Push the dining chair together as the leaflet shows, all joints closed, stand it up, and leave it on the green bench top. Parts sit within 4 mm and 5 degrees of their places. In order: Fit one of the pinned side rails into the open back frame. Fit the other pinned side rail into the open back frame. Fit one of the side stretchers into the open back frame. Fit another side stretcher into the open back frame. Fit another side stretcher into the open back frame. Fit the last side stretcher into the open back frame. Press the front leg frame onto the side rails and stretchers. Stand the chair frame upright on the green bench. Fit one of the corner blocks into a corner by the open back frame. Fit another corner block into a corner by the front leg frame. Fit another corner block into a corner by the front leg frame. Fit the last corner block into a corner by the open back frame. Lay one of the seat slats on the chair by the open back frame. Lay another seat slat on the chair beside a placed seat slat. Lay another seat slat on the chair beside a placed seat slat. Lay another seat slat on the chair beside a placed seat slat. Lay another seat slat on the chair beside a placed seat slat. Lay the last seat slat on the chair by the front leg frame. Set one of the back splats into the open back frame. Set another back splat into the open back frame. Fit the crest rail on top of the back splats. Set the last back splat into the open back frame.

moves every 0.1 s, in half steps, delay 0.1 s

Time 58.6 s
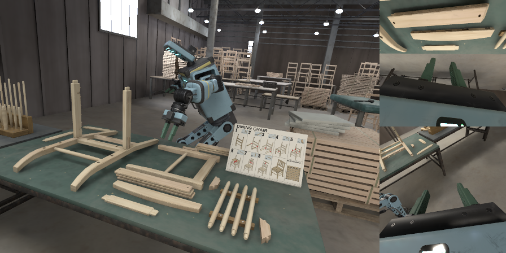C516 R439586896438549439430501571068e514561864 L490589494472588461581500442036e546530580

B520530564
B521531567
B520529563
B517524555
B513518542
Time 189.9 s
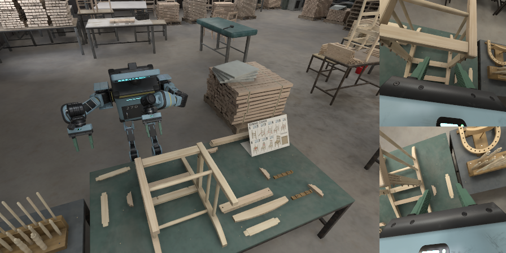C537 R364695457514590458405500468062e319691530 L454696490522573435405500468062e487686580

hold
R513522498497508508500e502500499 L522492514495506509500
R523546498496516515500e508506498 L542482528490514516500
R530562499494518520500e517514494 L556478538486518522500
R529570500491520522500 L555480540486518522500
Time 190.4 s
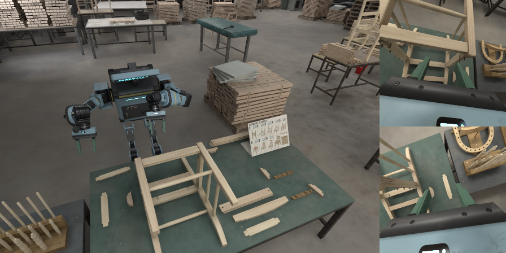C537 R368703457501589455403490477062e321693529 L461693495509570429404488476062e500690586

R524578500487522524500 L557480546484520523500
R526580503483520524500 L557480550483520526500
R531588509481518525500 L562488559484520527500
R536590514477516522500 L562494564484522527500
R536592520474512519500 L559500572483522526500
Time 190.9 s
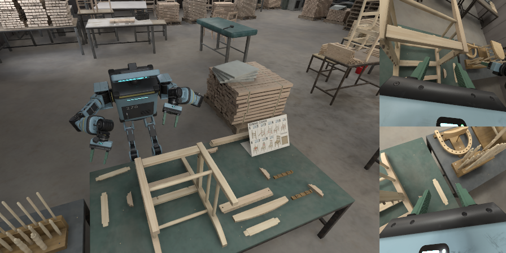C537 R376726459473578443406467498062e327704528 L477689509480558421407464497062e521702606

R537594527473506517500 L558508579483520526500
R538590533475502512500 L553520583483516526500e552550622
R538590537475498508500 L550530587484516523500
R539588544476494505500 L541542587485514520500
R537590549478492504500 L536554585488510517500
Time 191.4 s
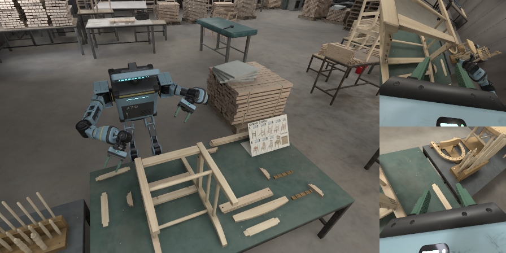C537 R386750468465559427410458509062e331719530 L491695532457538418418446518062e534715638

R536582552479488499500 L529560584491506513500
R534582557480486496500 L523566580494504510500e505474635
R531582565484484494500 L513566569496502506500e500444620
R530580568488482493500e494560525 L511562559497498504500e493432596
R527576569490482489500 L506554546
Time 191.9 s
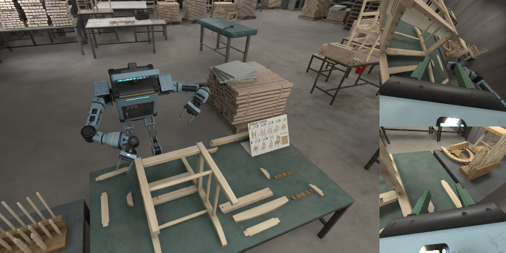C537 R395772484478546414408462503062e331734535 L496712551452530417423441523062e535707672

R525576575492482488500 L503548534499498498500
R521574581496480487500 L503544530499498498500
R517570583498480486500 L501544530499496498500
R512566585501480484500 L501544530501496497500
R510564591505480482500 L499546531502494495500
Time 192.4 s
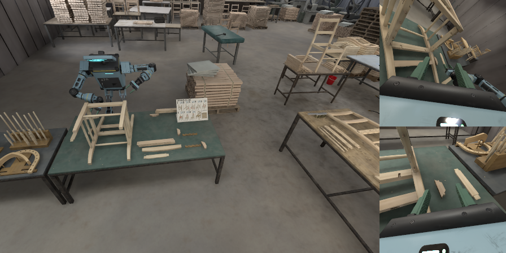C540 R221847706483544412403475505062e156802756 L326780742440530425426442536062e383749854

R523560589504480482500 L505556534500494493500
R521556589504482482500 L503564535500492493500
R517550587506484481500e481526529 L502564533501490492500
R514546587509484481500e480520527 L502562530502490489500
R509538580510484483500e479518525 L500560527502490489500
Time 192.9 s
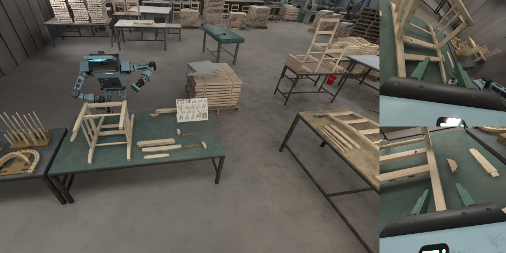C540 R226861730506549413401492488062e151810764 L327795750449534421420448529062e383749860

R506532570509488486500e481516524 L499558523502490489500
R505518544506494491500 L499558523503490490500
R501506514 L499558523503490488500
L498566521504488485500
L497574522504484482500
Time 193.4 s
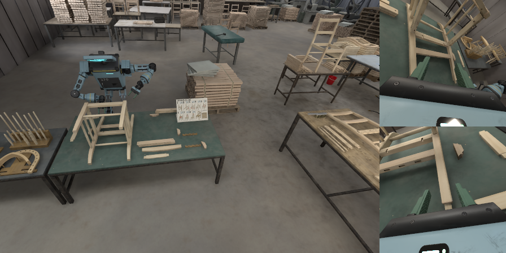C540 R227866740515552416401500483062e148813768 L327811756462541417412457520062e383755861

L497580522505480479500
L495582521505478476500
L496578515504480475500
L497572512504480475500
L499566508505480474500
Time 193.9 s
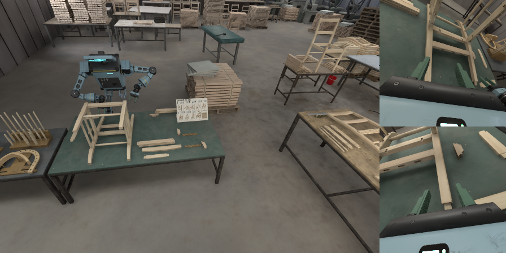C540 R227866740515552416401500483062e148813768 L326832760487549414403477501062e384764848

L496564505505478474500
L496570501505478474500
L493578498505480476500
L488584494503486483500
L483586487501492492500
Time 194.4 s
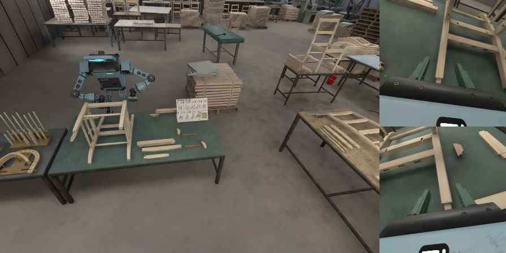C540 R227866740514552416401500483062e148813768 L324851760513552416401498484062e379784831

L483582480e467556452
L486568478
L491540484502500499500
L496514495
hold
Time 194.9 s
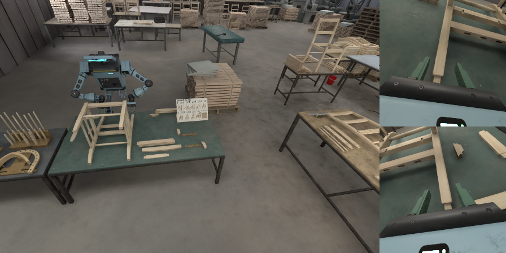C540 R227866740515552416401500483062e148813768 L321866756515552416402500482062e373794823

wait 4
R499502498 L502500499
hold
hold
hold
R501514494501498502500 L501514492
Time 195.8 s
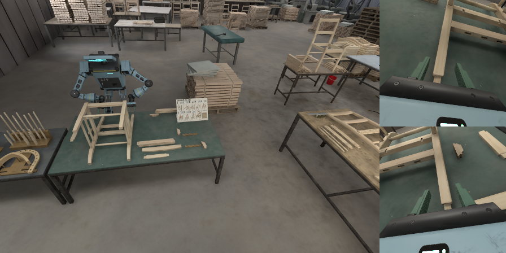C540 R227866739515552416401500483062e148813768 L321866756515553416402500482062e373794823

R503528488 L505526484
R504538482 L506534481498500501500
R504538482 L506536481
R503536483 L506536481
R503532483 L504532482
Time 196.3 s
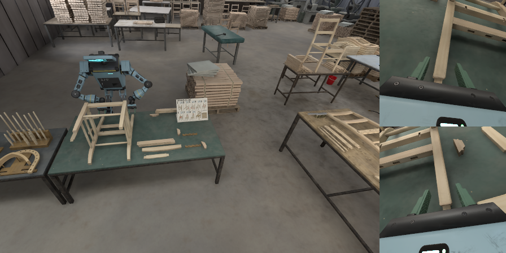C540 R228874736515552416402499482062e150815769 L322873752515552416402500482062e370798820

R503530483 L503528483
R504528485 L501528484
R503524488 L503526488
R502520489 L503520490
R500512493 L501510494
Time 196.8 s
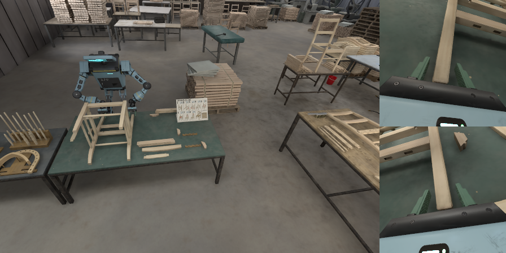C540 R229881732515553416402499482062e153816769 L323881748515552416402499482062e366801818

hold
hold
R500500500501500502460 L500500500500500500460
R500500500501500502460 L500500500500500500460
R500498500500500500460 L500500500500500500460
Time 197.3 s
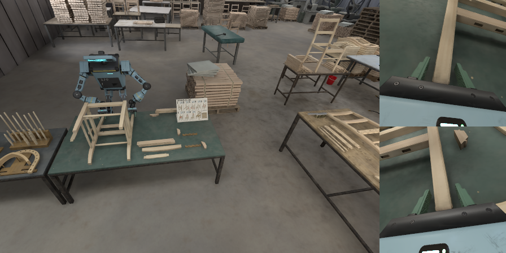C540 R229883731515553416402499482045e153816769 L323882747515552416402499482047e366801818

R500500500500500500460 L500500500500500500460
R497500500500500500466 L500500500500500500466
Le498496491
hold
hold
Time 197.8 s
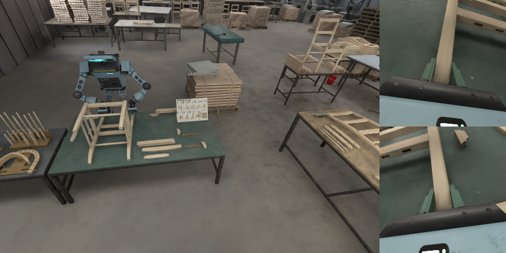C540 R229882731515553416402499482035e153816769 L323882747515552416402499482034e366801817

hold
R500464497e492484486 L500466497
R501430494e483472477 L501430494
R501406492496500498500e479466475 L503406490
R502404489 L503406488493500498500
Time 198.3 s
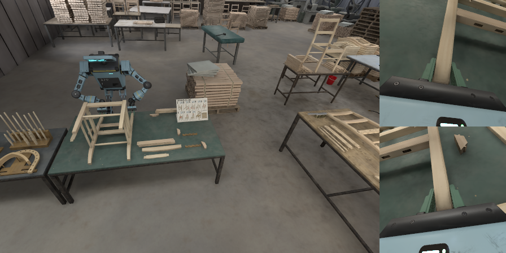C540 R229872731515555418402500482035e150812766 L323871747515554417402500482035e370795818

R502402486 L504404485
R504394485 L506400481
R504390482492500499500 L506396478
R505390479 L507396475493500498500
R505392476e498458470 L507398472
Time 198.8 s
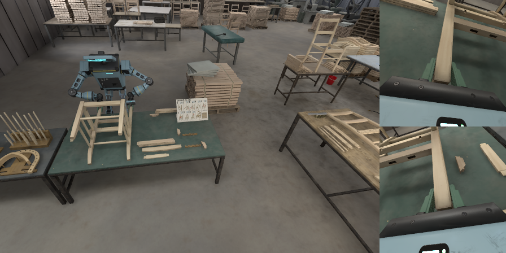C540 R230847727515554417402500482035e146803760 L324846743515553416402500482035e377783821

R505392474e499454468 L508398470
R506392471492500499500e501456472 L508398467494498499500
R505394469e503456473 L508400464
R505396466e505454474 L509402461
R506398464e504452475 L509402458494500499500
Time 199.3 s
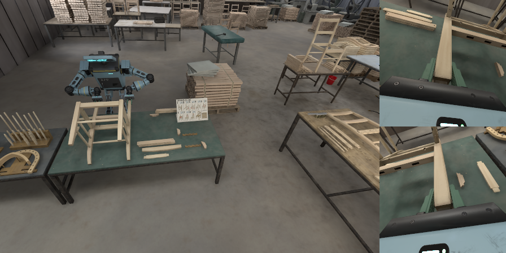C540 R231820719515553416402500482035e147791752 L325820735515551416402500482035e380772821

R507398462493500500500e507452475 L510404456
R508400460e508450477 L510404453
R508402457e509448478 L512406449
R508404454493500500500e509450481 L513408446
R509406451e511450482 L511410445494500499500
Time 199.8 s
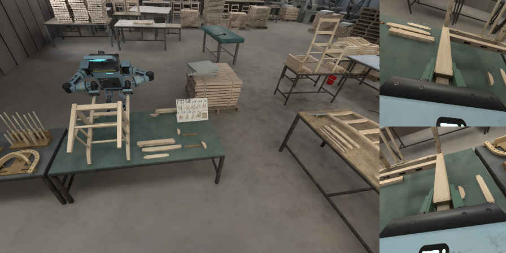C540 R233796707515551416402500482035e149778746 L327795724515551415402499482035e380762817

R509408451e510450483 L513410443
R511410447494500499500e511452485 L512412439
R510412446 L513414436496498498500
R510414443 L513416436e486468463
R511414440496500501500 L513418433e482464461
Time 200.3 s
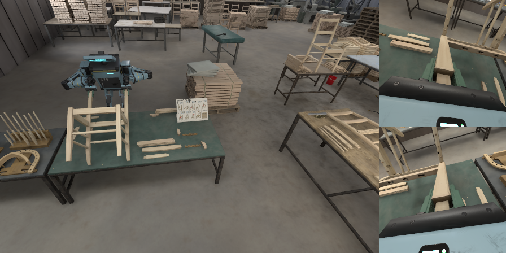C540 R236773692515550415402500482035e153765742 L330773709516549414402500482035e377754808

R511418437 L514420431e478464459
R511426435 L514422428494500499500
R511424435494500499500 L514426428
R510428436 L512430429
R511428430 L513430423
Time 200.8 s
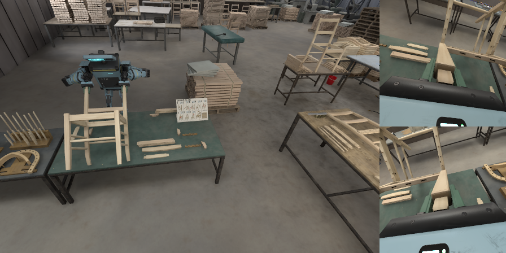C540 R239753674515549414402500482035e161753740 L333752691515548414402500482035e370745797

R511432430497500500500 L513434423
R512438432 L513438426494500499500
R510442433 L512442429
R510450436497500500500 L512448432
R509454438 L510452433
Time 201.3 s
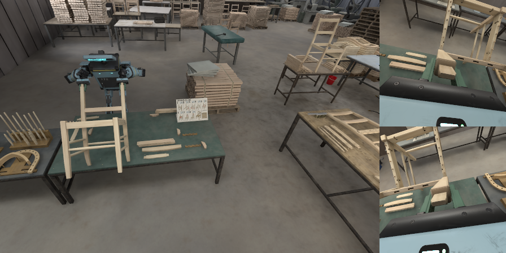C540 R243736655515548413402500482035e174742739 L337736671515547413402499482035e358738784

R509456438 L511454435
R509460444 L509458438
R505474466 L506472461
R500492490498500501500
L499496498494500499500
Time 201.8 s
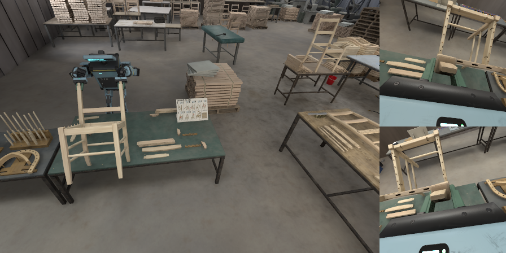C540 R245728643515547413402500482035e188735742 L339728660515547413402499482035e346733776

R498500504
hold
R498500507 L498496501e501510502
R496494518497500502500 L497492512
R492488530 L495486526494500499500
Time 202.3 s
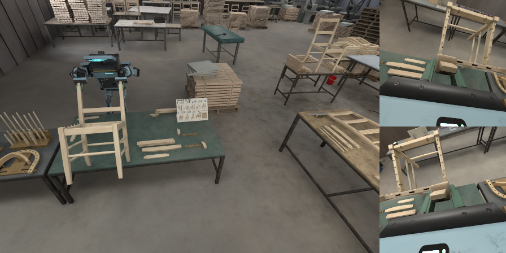C540 R245729644515547413402500483034e187736741 L339729660515546413402499482034e347735777

R493478538497498502500 L492476533
R490472544496498501500 L491470542
R492472546 L492468546
R493474545 L493470545494498499500
R495478541 L495474541
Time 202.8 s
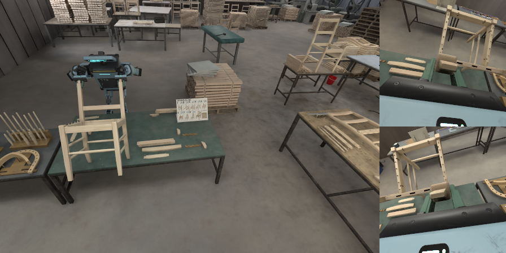C540 R242725652515547413401500483035e180736741 L337725668515546412402500483035e353734781

R494478539 L495474541
R495478541 L495472544
R494476542 L494470546
R494476542 L493470545
R494478542 L495472544
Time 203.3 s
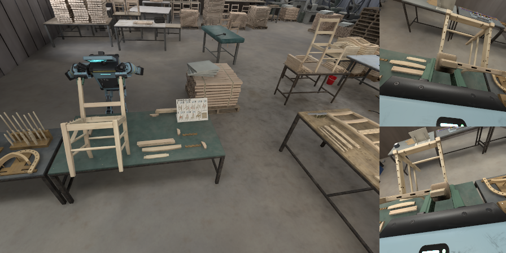C540 R241721660515547413401500483035e175735741 L335721676515545412402500483035e357733785

R494480542 L494474542494498499500
R494480542 L494474542
R494478542496498501500 L494472542
R494480539 L494474542
R496486528 L496480528
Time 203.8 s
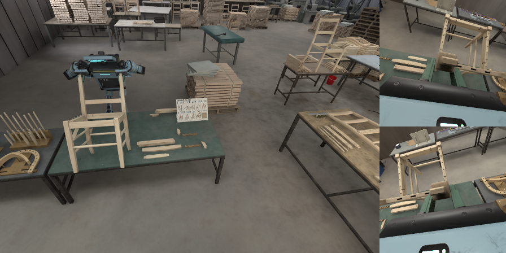C540 R240717669515545412401500483035e172734741 L334718685516544412402500482035e361732790

L497486517
L499490508
hold
R499498508498498501500
hold
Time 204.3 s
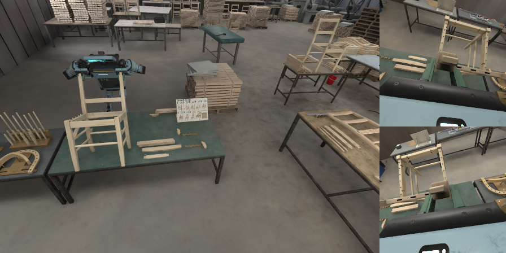C540 R240716670515545412401499483034e171734742 L334717686515545412402499482034e361732790

hold
hold
Re486490505
Re483482507
Re484478509
R496496515 L498490514e505492511
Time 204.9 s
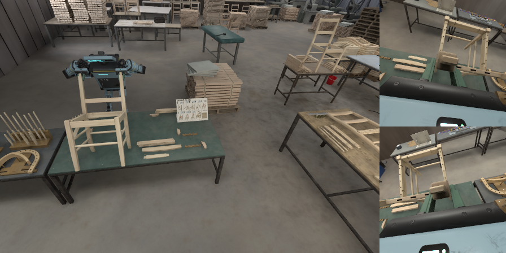C540 R240716670515545412401499483034e169730743 L334717686515544412402499482034e361732790

R494490529500496503500 L495484526e509490516
R493484538 L493478538
R493478545 L492472543
R492478546 L493472545494498499500
R492478546e479488508 L492472543
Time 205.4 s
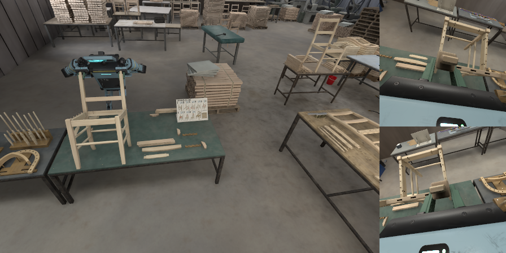C540 R238714677515546412402499482035e166728744 L333714693516544412402500482035e364731794

R492482543e479488508 L494476542
R492482543 L492476540
R492482543 L492476540
R490482544 L492476543
R490482544 L492478543
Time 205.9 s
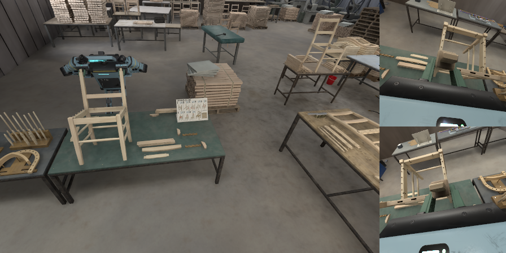C540 R237710685515546412402499482035e163725745 L331711702516544412402500482035e366729798

R490482544 L491478542
R490484544497498502500 L492478540496500498500
R492484543 L492480540
R492486543 L494480542
R490484544 L492480543
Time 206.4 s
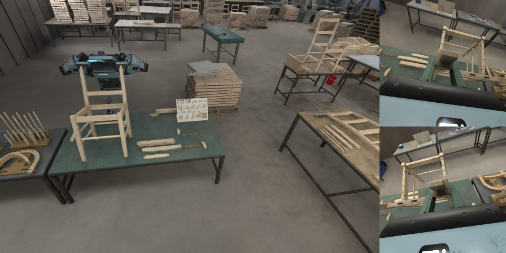C540 R235707694516545412402499482035e161723747 L329708711516543411402500482035e368728802

R490486544 L490476544
R492486543e481486511 L492478543
R492488533497498502500e484484512 L494480532
R495494521e489494505 L496486518
Re494500502
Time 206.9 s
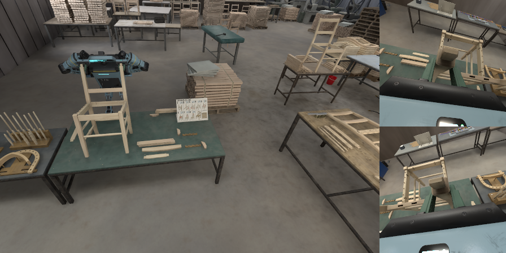C540 R234704702516544411402499482035e159720749 L328705718516543411402500482035e369727804

L499494506497500500500
L499496506
hold
R502502489 L501494492
R504498472 L505490474
R508496460 L509488461
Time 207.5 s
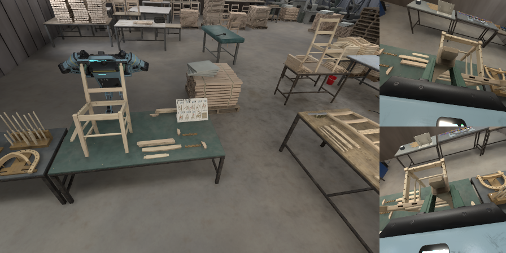C540 R234704700516544411402499482034e160720749 L328704717516543411402500483035e368727803

R508496454 L508488457
R509496451 L508490454497498500500e483492480
R509496448 L511490450
R510496446500498503500 L511490447
R511496445 L510492446500498500500
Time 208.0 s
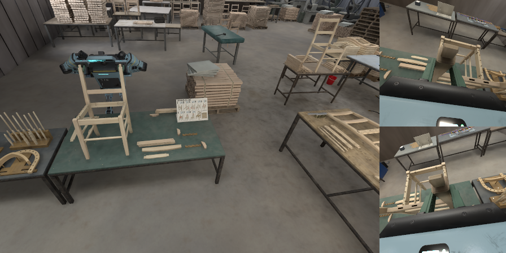C540 R237701687516544412402499482035e166720747 L331702703516542411402499482035e363725796

R511496445 L511494445
R511498445500498503500 L511494447
R512498442 L511496445
R510500443 L510498446
R509500448 L511498450
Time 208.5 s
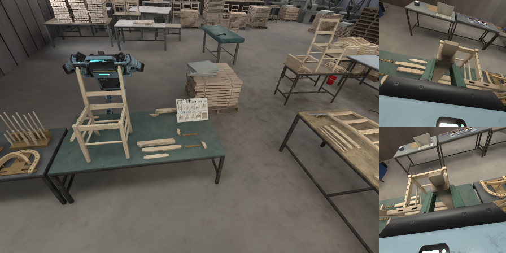C540 R239700671516545412402499482035e175720747 L333700687516542411402499482035e355724788

R510502456 L509500458
R506502468 L506500471
R505502479 L504502482
R505502486 L503502488
R503502488 L503502488
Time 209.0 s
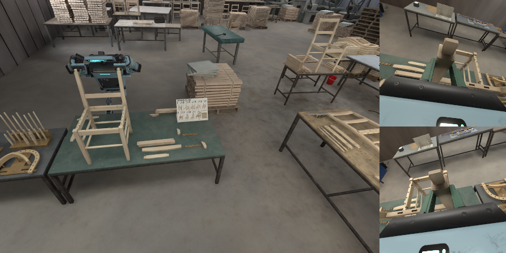C540 R241700660516545412402499482034e182719747 L335700677516542411402499482035e349723783

R503502488 L503502488
R503502488 L505502489
R503502490 L502502493
R501504492
hold
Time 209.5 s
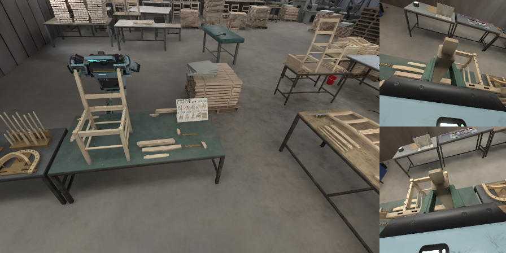C540 R242700658516545412402499482034e185719748 L336700675516542411402499482034e347723782

hold
R500496500500500500500 L500496500500500500500
hold
hold
hold
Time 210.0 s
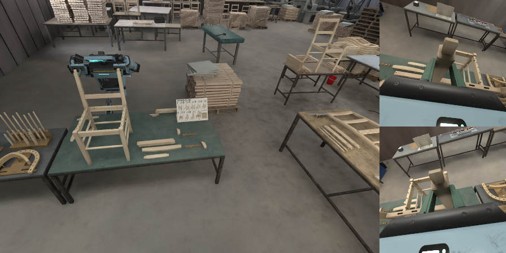C540 R242700658516545412402499482034e185719748 L336700675516543411402499482034e347723782

hold
R500494503 L500494503
hold
hold
hold
R499494506500500500532 L498496504500500500532
R500498503 L500498503
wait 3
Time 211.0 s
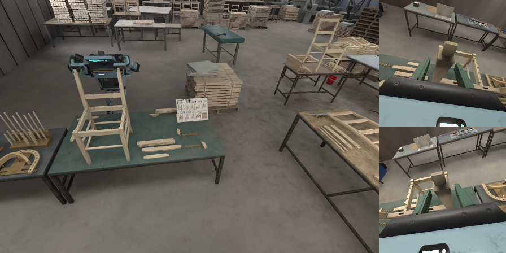C540 R242699658516545412402499482066e186718748 L336699675516543411402499482066e347723782

hold
hold
hold
hold
R499498506498498501500 L499496506
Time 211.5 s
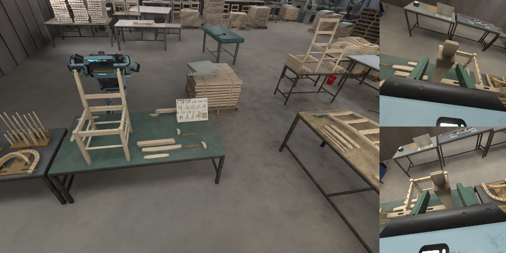C540 R242699658516545412402499482066e186718748 L336699675516543411402499482066e347723782

R497490512497498502500 L496488515497498500500
R495476524 L495474526
R493464535 L494464536
R494456542 L492454543
R492452546 L490450547
